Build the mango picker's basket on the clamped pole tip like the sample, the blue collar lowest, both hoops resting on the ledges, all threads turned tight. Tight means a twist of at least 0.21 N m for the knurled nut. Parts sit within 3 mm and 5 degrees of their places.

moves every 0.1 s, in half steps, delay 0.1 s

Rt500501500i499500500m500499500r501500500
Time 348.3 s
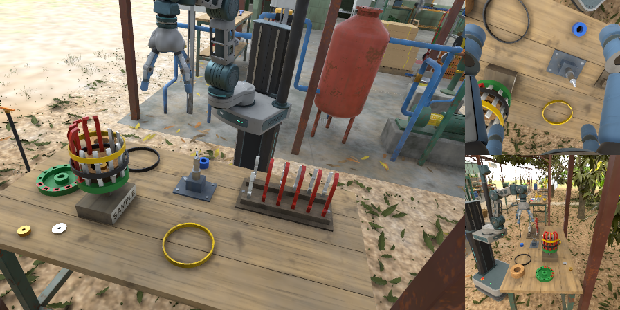C534 R457586481500600500578500437160t500407658i593500658m500593658r407500658e496535540

R502506502t500512500i488500500m500488500r512500500
R506514502
R510522503t500511499i489500499m500489499r511500499
R514530505t500511499i490500499m500490499r510500499
R516538507t500512500i489500500m500489500r511500500
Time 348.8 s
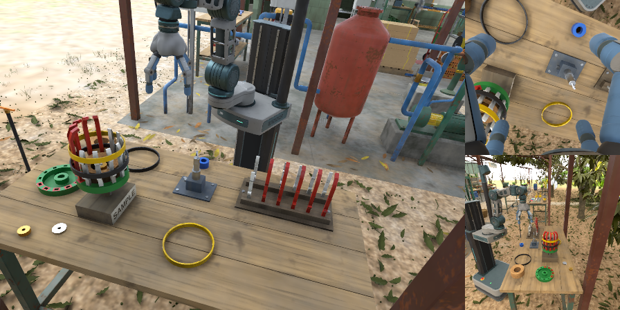C534 R459590482500600500578500437140t500421657i580500658m500580658r420500658e497535542

R519546509t500512500i488500500m500488500r512500500
R523552509t500513500i488500500m500488500r512500500
R525556511500498500500t500512500i488500500m500488500r512500500
R527558510t500512500i488500500m500488500r512500500
R525558511t500511500i488500500m500488500r512500500
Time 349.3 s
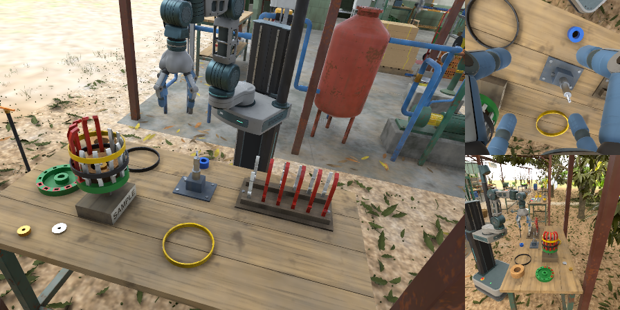C534 R464604484500600500578500438102t500441657i562500658m500562658r438500658e500535546

R525558511t500505500i489500500m500490500r511500500
R527558510t500503500i495500500m500495500r505500500
R527560510t500502500
R527560510500498500500t500506499i493500499m500493499r507500499
R525558511t500501500i499500500m500499500r501500500
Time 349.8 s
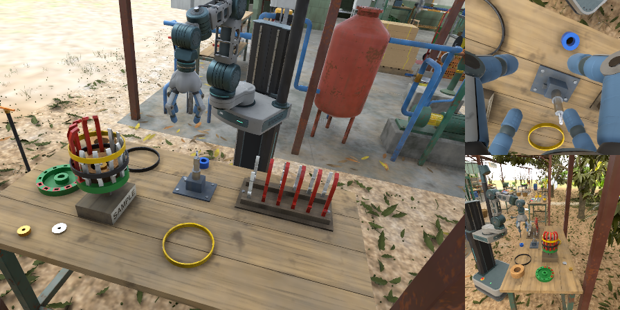C534 R471620487500600500579500438083t500450657i552500658m500552658r448500658e503535548

R525558511i499500500m500499500r501500500
R527558510
R527558510i501500500r499500500
R525558511
R525560511
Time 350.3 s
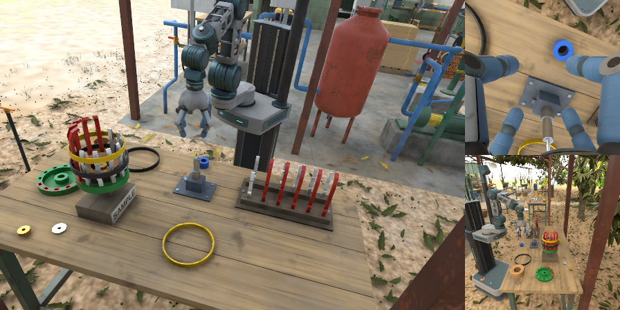C534 R478636490500600500579500439080t500451657i549500657m500550657r450500657e504535547

R525560511500498500500
R527558510
R525554511
R523552509
R518546507e471504480
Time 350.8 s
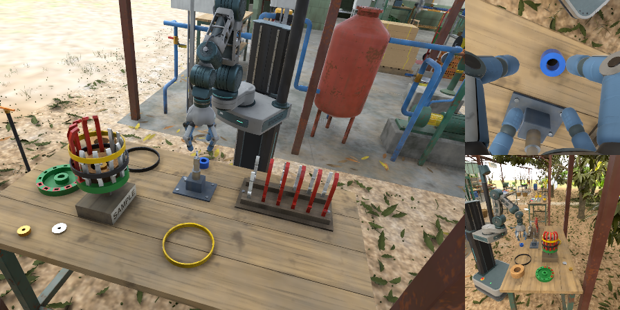C534 R485652492500600500580500439080t500451657i550500657m500550657r450500657e503535540

R516538507e459506488
R511528509e469504490
R510522505e481504489
R508514502e490504493
hold
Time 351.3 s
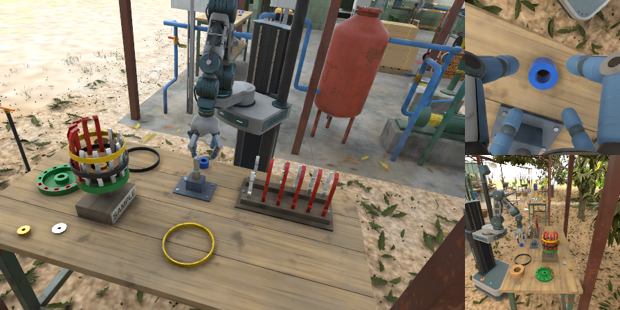C534 R489661494500600501580501439080t500451657i550500657m500550657r450500657e496536535

hold
hold
R500502500t500501500i499500500m500499500r501500500
R498516498t500512500i488500500m500488500r512500500
R498530498e484510469
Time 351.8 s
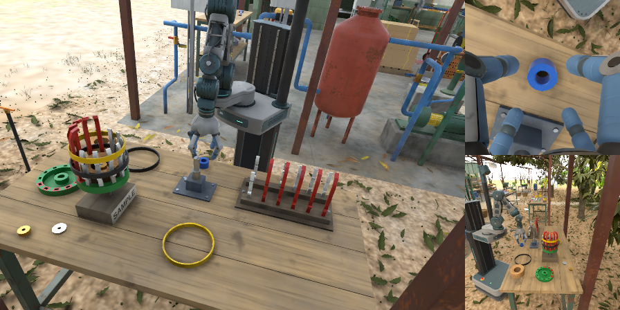C534 R489661494500600500580500439078t500451657i549500657m500549657r451500657e496537535

R498544498500498500500t500512500i488500500m500488500r512500500e480516459
R498548500t500512500i488500500m500488500r512500500e483522455
R500544498t500512500i488500500m500488500r512500500e488522461
R502534500t500508500i488500500m500488500r512500500e488520473
R500520502t500499500i501500500m500500499r505500500
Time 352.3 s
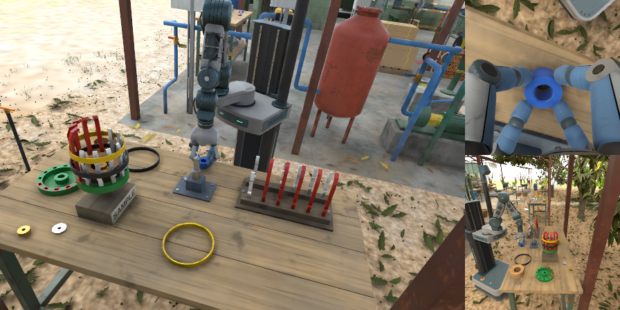C534 R489673493500600501580500440042t500471658i531500658m500531658r470500658e492541524

Rt500504498i495500498m500494497r505500498
R500504500t500509497i489500495m500487495r511500495
Rt500512495i483500493m500483493r515500493
hold
hold
R500480500t500510496
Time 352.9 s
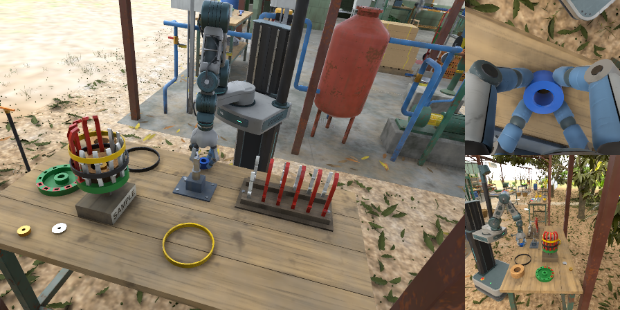C534 R489674494500600500580500440039t500472657i530500657m500530657r471500657e491543522

R500456500e499482552
R498430494e492478577
R495414484e489478581
R492404468500502500500e492482565
R489402453
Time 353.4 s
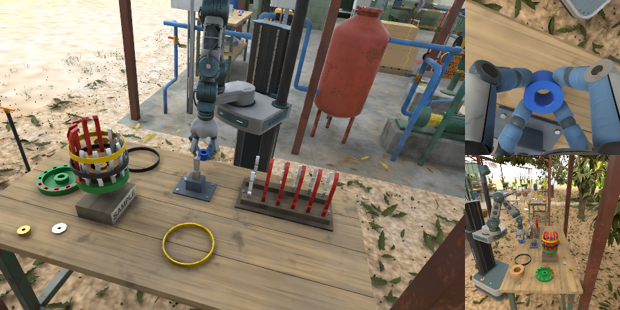C534 R488661492500600500580500440039t500472657i530500657m500530657r471500657e490539536

R487404441
R484406435
R484412427
R487422421
R489444414
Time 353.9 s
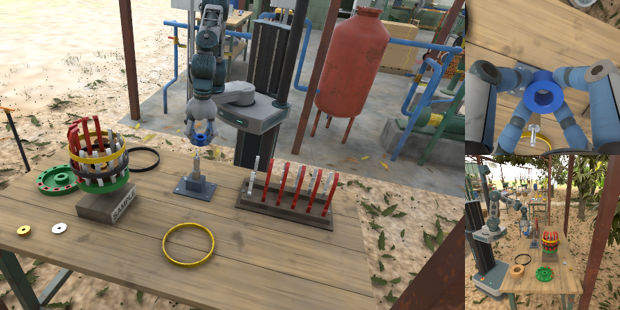C534 R485635477500600500580500439039t500472657i530500657m500530657r471500657e490537540

R493466414
R498490428
R501506450
R500510474498500500500
R500504492
